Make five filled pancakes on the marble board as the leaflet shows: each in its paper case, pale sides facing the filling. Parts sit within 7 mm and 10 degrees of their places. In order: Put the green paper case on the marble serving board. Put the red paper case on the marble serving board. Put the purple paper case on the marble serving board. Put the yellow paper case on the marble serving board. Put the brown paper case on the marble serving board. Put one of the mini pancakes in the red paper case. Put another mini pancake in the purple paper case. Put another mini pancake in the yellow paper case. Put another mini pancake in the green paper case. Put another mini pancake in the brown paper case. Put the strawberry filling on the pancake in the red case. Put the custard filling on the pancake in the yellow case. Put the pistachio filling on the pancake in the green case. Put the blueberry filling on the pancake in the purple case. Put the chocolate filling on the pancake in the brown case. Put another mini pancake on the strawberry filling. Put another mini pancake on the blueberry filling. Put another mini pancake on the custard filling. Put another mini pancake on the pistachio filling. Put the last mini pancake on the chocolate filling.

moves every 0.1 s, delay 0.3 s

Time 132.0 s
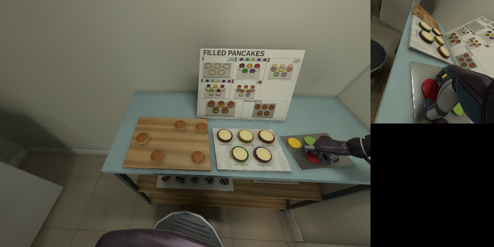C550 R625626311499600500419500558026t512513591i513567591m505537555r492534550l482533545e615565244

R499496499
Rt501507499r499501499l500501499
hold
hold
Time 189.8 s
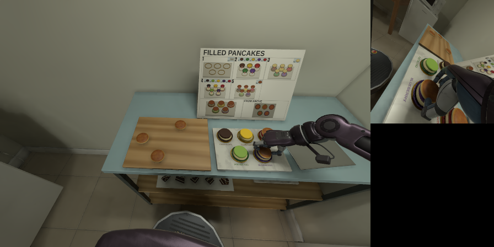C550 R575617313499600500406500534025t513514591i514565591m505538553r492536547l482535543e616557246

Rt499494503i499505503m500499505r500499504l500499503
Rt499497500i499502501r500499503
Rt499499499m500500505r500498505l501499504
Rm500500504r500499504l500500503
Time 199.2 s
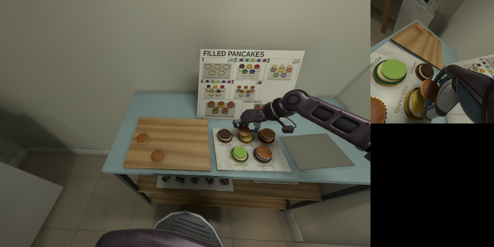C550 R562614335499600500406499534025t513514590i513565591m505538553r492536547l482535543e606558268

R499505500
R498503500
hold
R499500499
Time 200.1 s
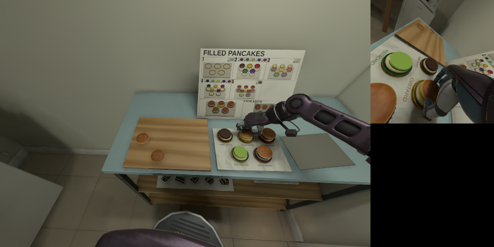C550 R565617334500600500406500534025t513514590i513565591m505538553r492536547l482535543e607560267

Rt500498500i500502500
Rt500496501i500505500
Rt500494503i500506503m500499502r500500501l500500501
Ri499505503m500499505r500499504l501498502
Rm500500505r500499503l501498503
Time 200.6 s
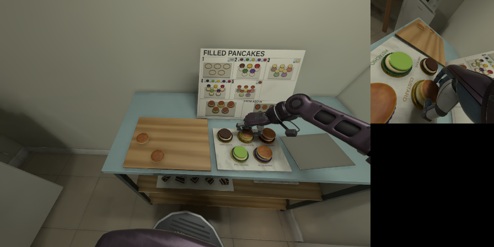C550 R565617334500600500406500534027t513513591i513566591m505538553r492536547l482535543e607560267

Rt500499500m500500505r500497504l501498503
Rm500500504r500498503
Rm500499503l500501503
R498498499r500500502l500501503
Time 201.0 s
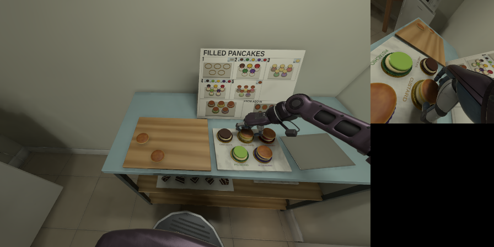C550 R565617334500600500406500534035t513507593i512572594m505537558r492535550l482533545e607560267

R498497499m500500501
R499494500r500500501l500500501
R500490500r500501501
R494486498
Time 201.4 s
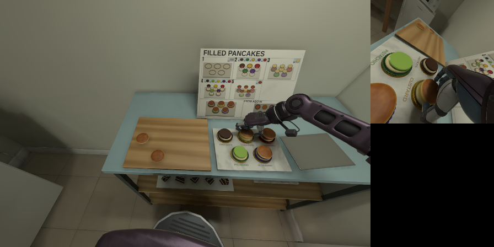C550 R565617334500600500406500534035t513507593i512572594m505536562r492533554l482533549e607560267

R484483495
R470485492
R456490489
R447495487e494491510
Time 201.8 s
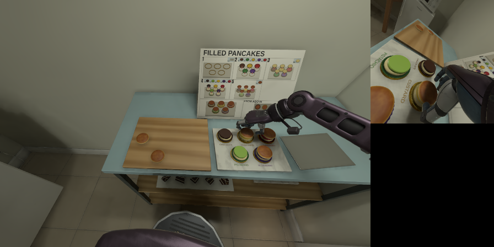C550 R564614334499600500406500534035t513507593i512572594m505537562r492534555l482533550e607558267

R444498486e491491514
R444499485e487490519
R444500485
R444499485
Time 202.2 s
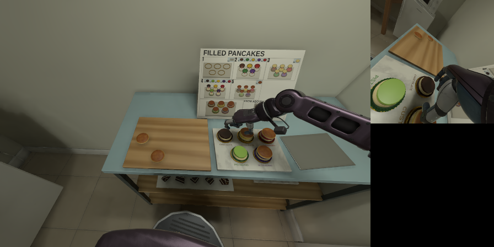C550 R548609330500600500406500534035t513507593i512572594m505537562r492534555l482533550e606555269

R444499486
R445500486
R444500486
R445500486
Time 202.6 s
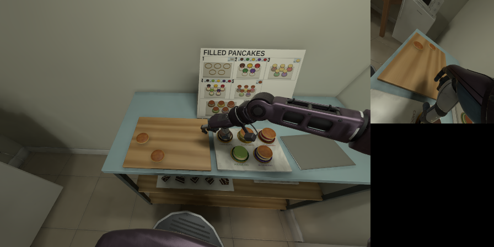C550 R526609324500600500406500534035t513507593i512572594m505537562r492534555l482533550e599551278

R444499485
R445502485e458503525
R446507486e456508523
R451513487
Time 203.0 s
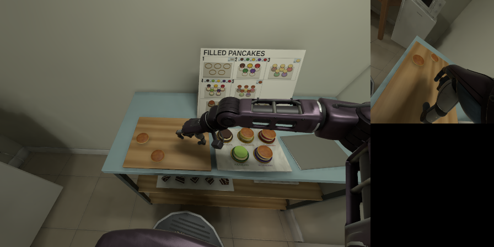C550 R503609318500600500406500534035t513507593i512572594m505537562r492534555l482533550e586549289

R462517490
R475518493
R487516496
R494512498
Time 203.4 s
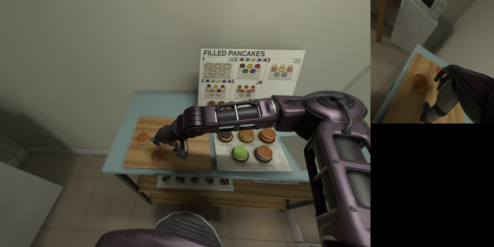C550 R482612312500600500406500534035t513507593i512572594m505537562r492534555l482533550e569553298

R498507499
R499504500
hold
hold
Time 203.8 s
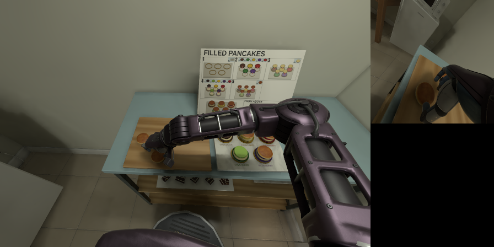C550 R475618311500600500406500534035t513507593i512572594m505537562r492534555l482533550e562559300

hold
R500503499t500502499i500499500
R500507499t500505499i501495500m500500499r500500499l500500499
R500510499t500502499i500498498m500500501r499500500l500499500
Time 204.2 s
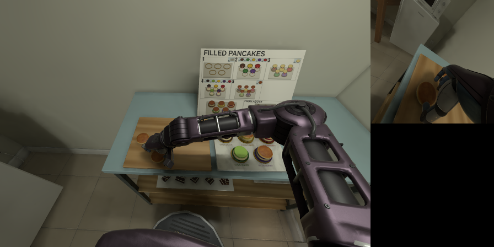C550 R475620311500600500406500534035t513507593i512572594m505537562r492534555l482533550e562560300

R499511500t500502500i500498500m500499500l501500500
R499508500t500504499i500496499m500500498r500500498l500500498
R499505499t499499499i500501499m499500500r500500501l500500501
Ri500501498m500500501l500500501
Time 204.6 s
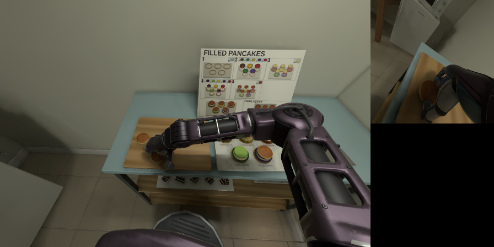C550 R475623311500600500406500534030t513510592i513569593m505537562r492534555l482533550e562562300

Rt500498500
Rt501499500
hold
R500501500
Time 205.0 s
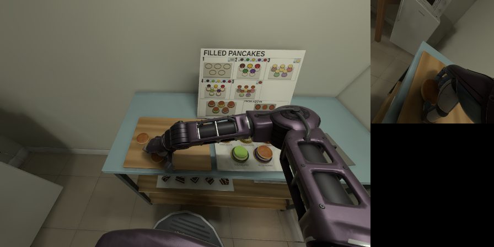C550 R475624311500600500406500534032t512509591i513570592m505536562r492534555l482533550e562564300

Ri501494500
hold
Rt500502500i500499500
Rt501506499i500498499m500500498r500500498l500500499
Ri500497499m500500497l500500498
Rr500500497l501500498
Rt500504499i501494499m500500497l501500498
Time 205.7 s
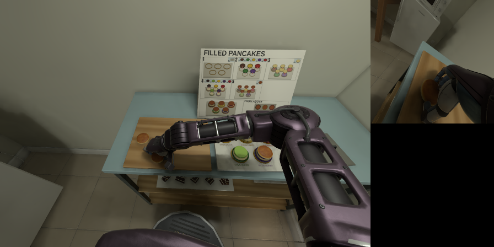C550 R475624311500600500406500534031t512509591i513568591m505536563r491534556l482533550e562563300

Rm500500497r500500498l501500498
Rr500500498l500500498
hold
Rm500501498r500501498l500501498
R499498500
R499496500
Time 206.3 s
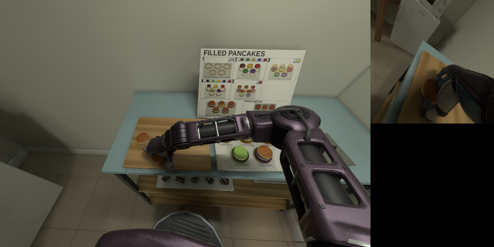C550 R475624311500600500406500534027t513512590i513568591m505536557r492534551l482533547e562564300

R499493499
R499492499t499504500i500494500m500500499r500501499
R499491499i501494499r500501498l500501499
R499493499
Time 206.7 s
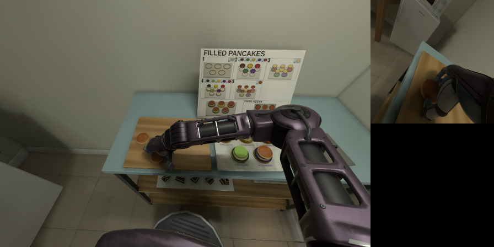C550 R475623311500600500406500534026t513513590i513567591m505537556r492535550l482534545e562563300

Rt501506499i501494499m500500498r500501498l500501498
R500499500
hold
hold
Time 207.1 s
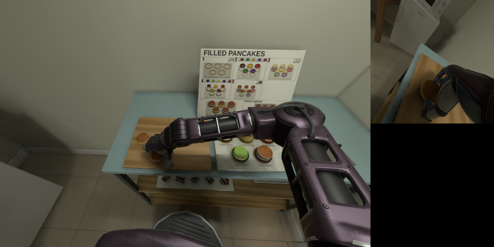C550 R475620310500600500406500534026t512513591i514565591m505537555r492535548l482535544e562561300

R502493499e504491500
R508486499
R520482500
R532483500
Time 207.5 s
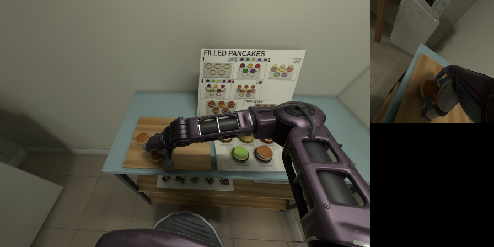C550 R475620311500600500406500534025t513513591i514565591m505537553r492536547l482535543e562561300

R544487501
R552493501
R556498501
R556499500
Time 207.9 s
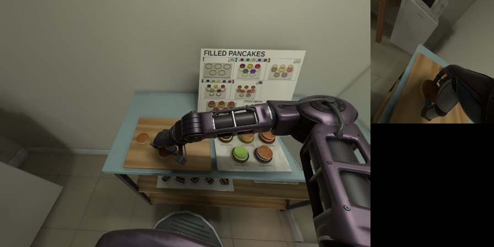C550 R485613311499600500406499534025t513514591i514565591m505537553r492536547l482535543e570555298

R555500501e540488467
R555500501
R556500501
R556500501
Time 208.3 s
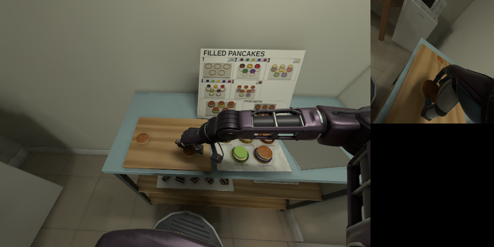C550 R508612311499600500406499534025t513514591i514565591m505537553r492536547l482535543e589551287

R556500501
R554500501
R548502501
R538503501
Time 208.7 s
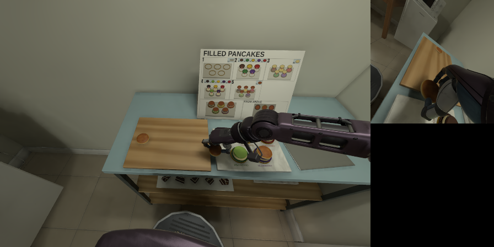C550 R531613312499600500406499534024t513514591i514565591m505537553r492536547l482535543e604549272

R527505501
R517507500
R508508500
R502508500
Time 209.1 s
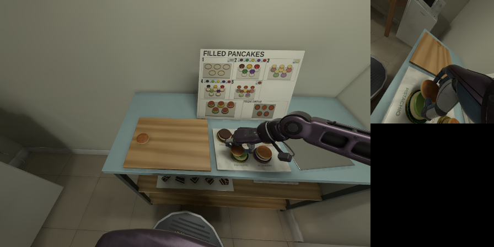C550 R550614313499600500406499534024t513514591i514565591m505537553r492536547l482535543e612552258

R499506500
R499504500e500498501
hold
hold
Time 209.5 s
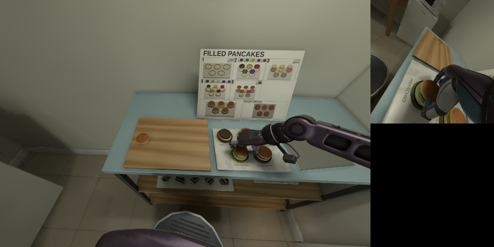C550 R553617313499600500406499534024t513514591i514565591m505537553r492536547l482535543e613554256

hold
hold
Rt500503500i500497499
Rt500499500i500499500
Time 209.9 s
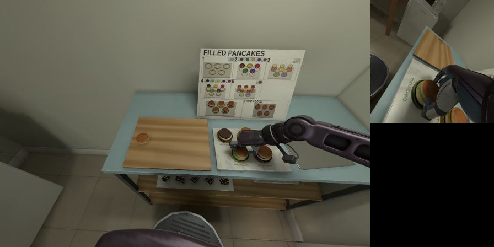C550 R554617313500600500406500534024t513514591i514565591m505537553r492536547l482535543e613553256

R498499500t500498500i500502500
Rt498496500i500505500
Rt500493503i500507503m500500502r500500501l500500501
Rt500495503i499506503m500500505r500499504l501498502
Rt501497502i499503502m500499506r500499503l500499503
